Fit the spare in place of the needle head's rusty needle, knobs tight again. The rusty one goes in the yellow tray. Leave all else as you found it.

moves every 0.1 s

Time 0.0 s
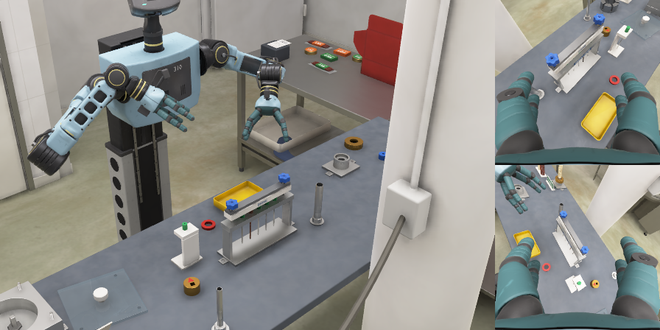C532 R457707647581558498519471406112t519434631i519566631m481566631r481434631e360729632 L517746693492565424401503513112t519566631i519434631m481434631r481566631e523739806

R499499501 L499499501
R499497501 L499497501
R499490501e500491500 L499490501e500491499
R499481501e500482500 L500481501e500482500
R499473501e501474499 L500472501e501474499
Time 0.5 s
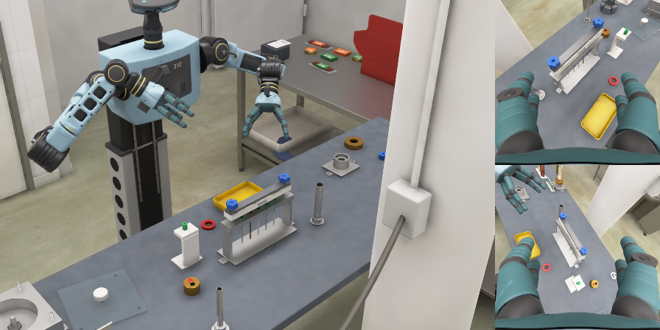C532 R457703647581558498519471406112t519434631i519566631m481566631r481434631e361726632 L517742693492565424401503513112t519566631i519434631m481434631r481566631e523736806

R499469501e502471498 L499469501e502473498
R499470501e502472498 L499470501e501474498
R500474501e500474500 L499474501e500474500
R500481501e497479503 L499481501e498477502
R499489501e497488503
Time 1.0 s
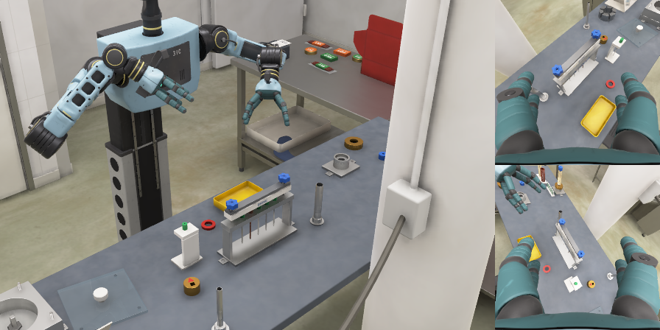C532 R457692647581558498519471406112t519434631i519566631m481566631r481434631e361714631 L517731693492565424401503513112t519566631i519434631m481434631r481566631e523725806

L499496501
hold
hold
hold
B504505500
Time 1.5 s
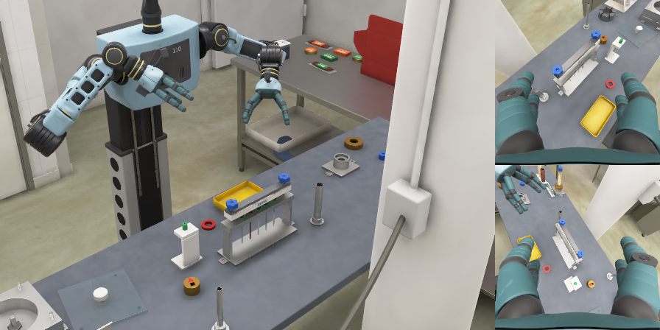C532 R457692647581559498519471406112t519434631i519566631m481566631r481434631e360713632 L517731693492565424401502513112t519566631i519434631m481434631r481566631e523723806

B511517500
B519530500
B524536500
B523534500
B515524500
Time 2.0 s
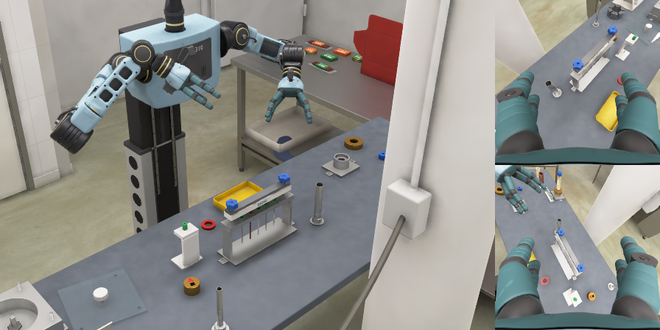C532 R478692651581559498519471406112t519434631i519566631m481566631r481434631e377713635 L538732697492565424401502513112t519566631i519434631m481434631r481566631e539723809

hold
hold
hold
hold
hold
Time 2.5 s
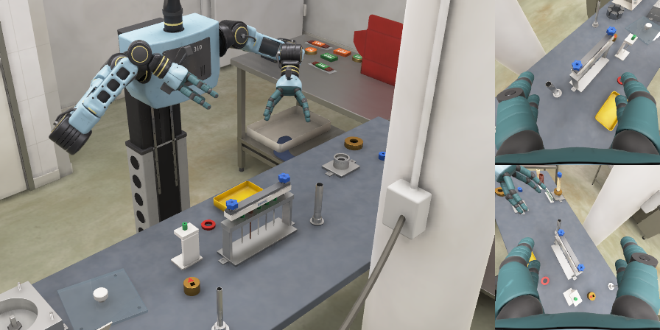C532 R474692650581558498518471406112t519434631i519566631m481566631r481434631e379713636 L534730697492565424401503513112t519566631i519434631m481434631r481566631e542723810

hold
hold
hold
hold
hold
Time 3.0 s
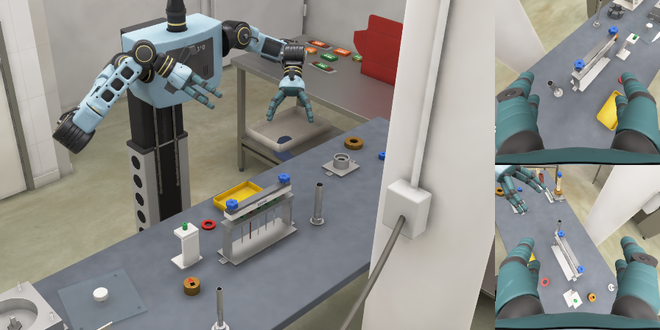C532 R476692651581558498519471406112t519434631i519566631m481566631r481434631e380713636 L536731697492565424401503513112t519566631i519434631m481434631r481566631e542723810

hold
hold
R502506499508506502500t500502500i500498500m500498500r500502500 L500502498502501498500t500498500i500503500m500503500r500497500
R502512497518514505500t500512500i500488500m500488500r500512500 L498503495504503497500t500488500i500512500m500512500r500488500
R503520493528522508500 L497504492506504495500t500488500i500512500m500512500r500488500
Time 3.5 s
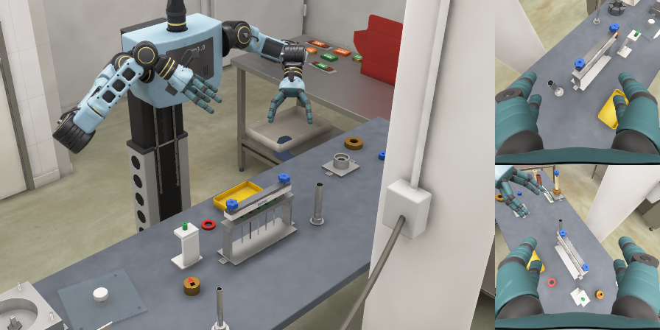C532 R477694650579561498510484402103t519441632i519560632m481560632r481440632e380713636 L536732696492567426401504514104t519560632i519440631m481440631r481560631e543724808

R505524490534528510500t500511500i500489500m500489500r500511500 L497504490507504495500t500489500i500511500m500511500r500489500
R507527489537533511500t500511499i500490499m500490499r500510499 L498506487509505494500t500489500i500511500m500511500r500489500
R507528490537536512500t500511500i500489500m500489500r500511500 L497507485510506493500t500489500i500511500m500511500r500489500
R507529490536538512500t500511500i500489500m500489500r500511500 L496508483511508492500t500489500i500511500m500511500r500489500
R507529490534539512500t500512500i500488500m500488500r500512500e519507496 L496508482512508492500t500489500i500511500m500511500r500489500
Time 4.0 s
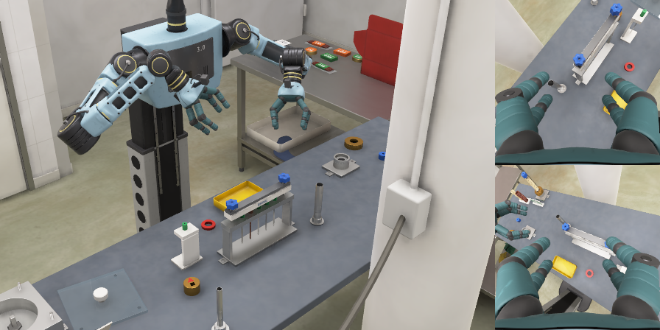C532 R480707645566575499461533414071t519457631i519544631m481544631r481456631e384712634 L535735690493577437404511524071t519543631i519456631m481456631r481544631e548726794

R506529490533540512500t500512500i500489500m500489500r500511500 L495508482513509491500t500489500i500511500m500511500r500489500
R507528490532542512500t500512500i500489500m500489500r500511500 L495508482513509492500t500489500i500511500m500511500r500489500
R507528490530543512500t500512500i500488500m500488500r500512500 L496508482513510492500t500488500i500511500m500511500r500489500
R507529490528544512500t500511500i500488500m500488500r500512500 L496509482513510493500t500488500i500512500m500512500r500488500
R507529490526545512500t500505500i500489500m500489500r500511500 L496509482513510493500t500494500i500511500m500511500r500489500
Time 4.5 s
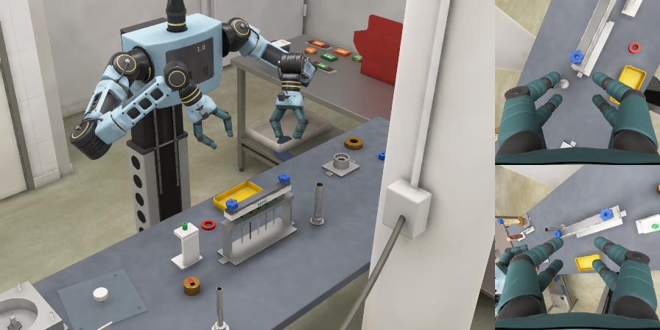C532 R483720640551586499416549475037t519475631i519528632m481528632r481472632e392716633 L534739682495589455410515540039t519526632i519471632m481471632r481529632e550725775

R507529490525547512500t500504500i500494500m500494500r500506500 L496509481513510494500t500495500i500506500m500506500r500494500
R507529490523548512500t500503499i500496499m500496499r500504499e520504499 L496509481513510494500t500498499i500502499m500502499r500498499
R507529490521548513500t500510497i500488496m500488496r500512496e519501498 L497509481513510494500t500493498i500508498m500508498r500492498
R507529490519549513500t500501500i500498500m500498500r500502500e516495496 L496510482513510495500t500499500i500502500m500502500r500498500
R507528490517549512500e517496497 L496510482512510495500
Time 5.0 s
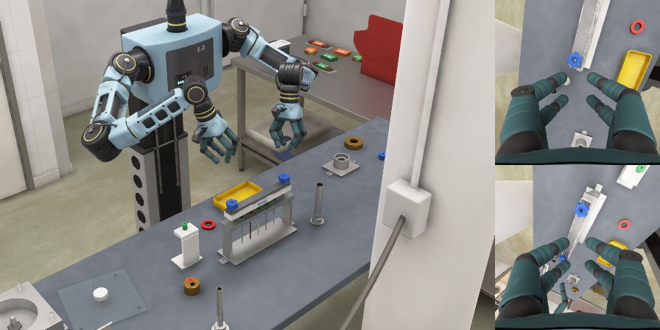C532 R486733635532595500418528550022t519481630i519519630m481519630r481481630e400717632 L533744673497596474418512556026t519521631i519479631m481479631r481521631e549722758

R507529490515550512500e518497498 L496512482512510496500e493486467
R508529490513551512500e519497499 L496513483512510496500e494482469
R508529490511551512500t500499500e521496499 L497514484512510497500e492483470
R508529490509552512500i500501500m500501500r500499500e521495499 L498514485511510497500
R507529490507552512500e523497500 L498513488509508498500
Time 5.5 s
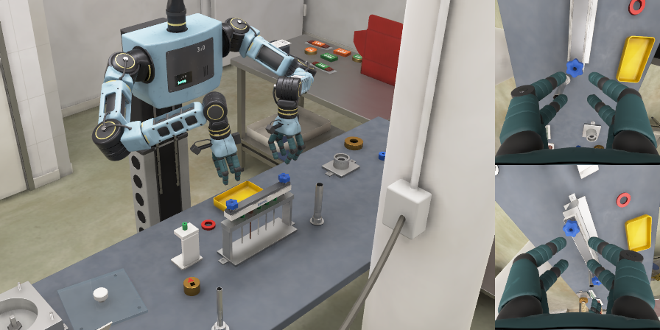C532 R489746630514599500474504597028t519478631i519522631m481522631r481478631e408716631 L532750666499600492428504569029t519522631i519477631m481477631r481523631e546716745

R507527490505550512500e523496500 L498512490507506499500
R506524491504545511500e522497501 L498512493505505499500
R505520494502537509500 L498510494504504499500
R503512497500524505500 L499507497
L499503499
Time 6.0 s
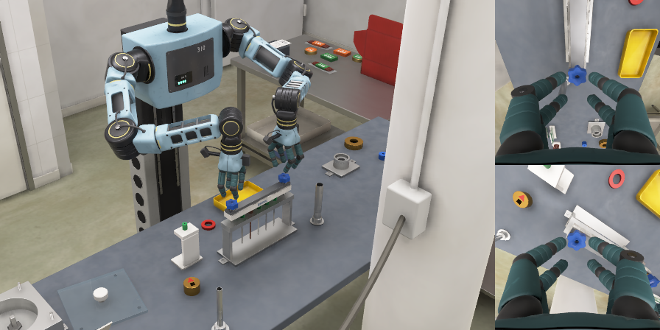C532 R491755627500600500529500596029t519478631i519523631m481522631r481477631e416715632 L531755663500600500433500574029t519522631i519477631m481477631r481523631e542714738

R500501501
R500500501500501500500 L499500502500500500500
hold
L500499501
L500499501
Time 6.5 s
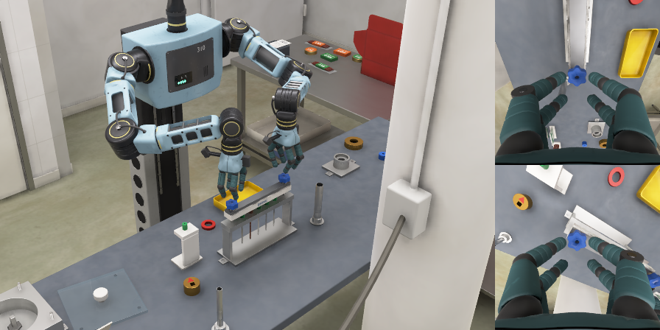C532 R491755626500600500531500595029t519478631i519523631m481522631r481477631e416715632 L531755663500600500433500574029t519522631i519477631m481477631r481523631e542714738

hold
R499499502
R498498503 L499499502
hold
hold
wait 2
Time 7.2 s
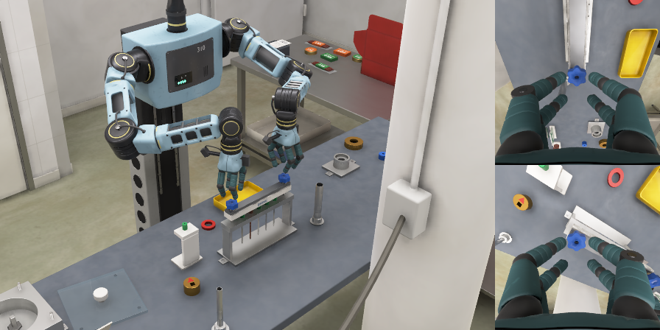C532 R491755627500600500531500595029t519478631i519523631m481522631r481477631e416715632 L531755663500600500433500574029t519522631i519477631m481477631r481523631e542714738

R500508501 L500508502
R499516500 L500516501
R499522500 L500523501
R499522500t500505500i500494500m500494500r500506500 L500523501t500494500i500506500m500506500r500494500
R499521501 L500522501
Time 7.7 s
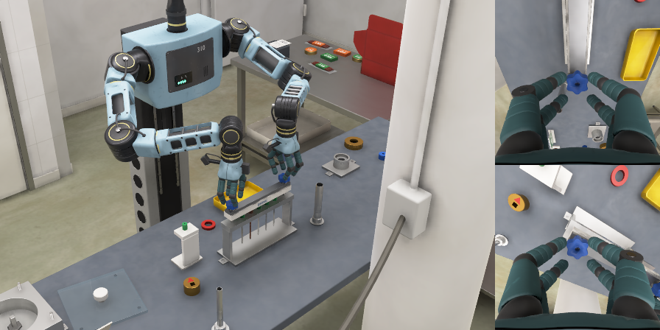C532 R491762626500600500531500595025t519480631i519521631m481521631r481479631e415717633 L531762663500600500433500574024t519520631i519479631m481479631r481521631e541717738

R499518502t500505500 L500518502t500494500i500506500m500506500r500494500
R500511502t500505500i500494500m500494500r500506500 L500512502t500494500i500506500m500506500r500494500
Rt500505500i500494500m500494500r500506500 Lt500499500i500506500m500506500r500494500
Rt500505500m500497500r500501500 Li500501500m500506500r500494500
Rt500503499i500495498m500494498r500506498 Lt500496498i500505498m500505498r500496498
Rt500508496i500486493m500485493r500515493 Lt500489496i500514494m500513494r500487494
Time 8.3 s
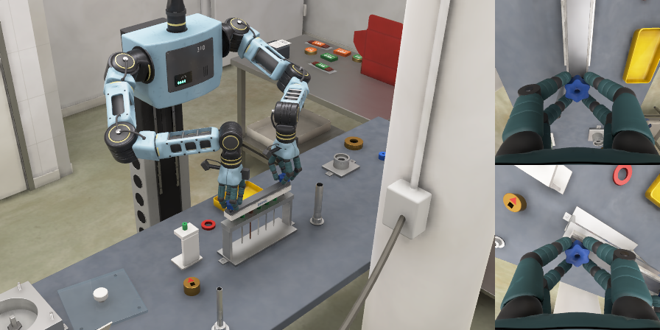C532 R491766627500600500531500595014t519485632i519515632m481515632r481484632e415719633 L531766663500600500433500574016t519516631i519484632m481485632r481514632e541718739

R499501501500499500500t500514493i500478488m500477488r500524488 L500501501500499500500t500484493i500523489m500522489r500479489
R499500501500490500500t500515493i500477488m500476488r500524488 L500500501500489500500t500483493i500525488m500524488r500477488
R499499501500478500500m500478489 L500500501500476500500
R500499501500459500500t499513494 L500499501500457500500t499489496i500517493m500516493r500485493
R500499501500444500500 L500499501500441500500i500518492m500517492r500484492e493509498
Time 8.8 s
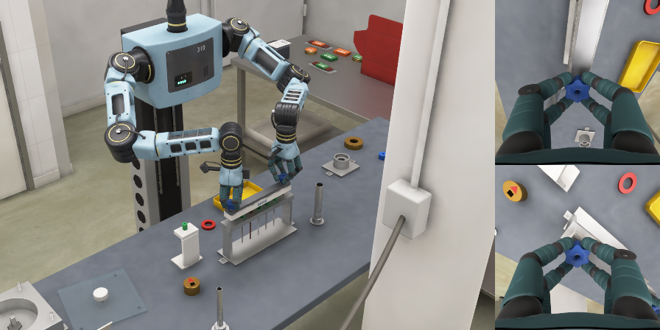C532 R491766627500600500509500600010t519487630i519513630m481513630r481486631e414718633 L531766663500600500417500556011t519513630i519486631m481487631r481513630e540719739

R500499501500434500500 L500499502500431500500t499487495i500520491m500519491r500481491
R500499501500430500500 L500499502500427500500t499485493i500522489m500521489r500479489
R500499501500429500500 L500499501500425500500t499484493i500523489m500522489r500478489
R500499501499429500500 L500499501500425500500
R499499501499429500500 L500499502500425500500
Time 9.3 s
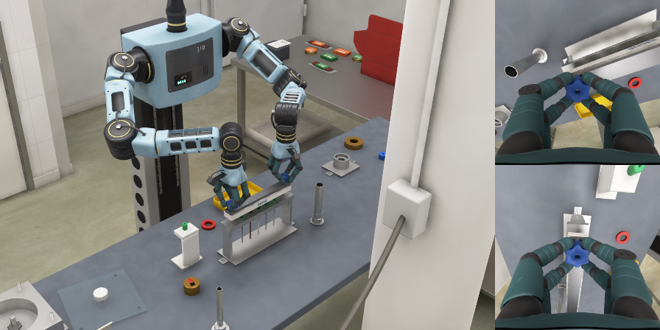C532 R491766626500600500421500561010t519487630i519513630m481513630r481486630e414715632 L531766663500600500411499455011t519513630i519486631m481487631r481513630e537724739

R500499501500429500500 L500499502500425500500e496504498
R500499501500429500500 L500499502501425500500e498500498
R500499501500429499500 L500499502501425500500
R500499502500429499500 L500499502500425500500e500499498
R500499502500429500500 L500499502500425500500e501498499
